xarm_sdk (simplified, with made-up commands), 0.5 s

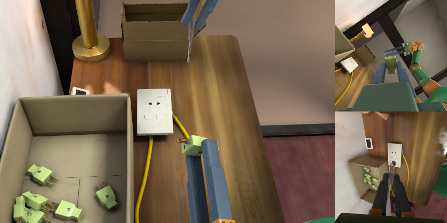R 345 -305 227, 39 19 -90, -92 11 -37, 12. L 361 -27 231, 3 -99 15, -47 12 87, 25. Camera 423 257 642, -4 -66 -75, -100 5 1
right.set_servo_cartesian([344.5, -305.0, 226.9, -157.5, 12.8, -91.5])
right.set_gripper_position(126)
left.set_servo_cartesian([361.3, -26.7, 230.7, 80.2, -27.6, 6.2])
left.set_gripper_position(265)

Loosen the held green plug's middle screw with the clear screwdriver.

right.set_servo_cartesian([269.0, -386.0, 161.3, -173.6, 16.9, -117.3])
right.set_gripper_position(3)
left.set_servo_cartesian([338.1, -16.5, 218.3, 79.1, -1.2, -8.2])
left.set_gripper_position(0)
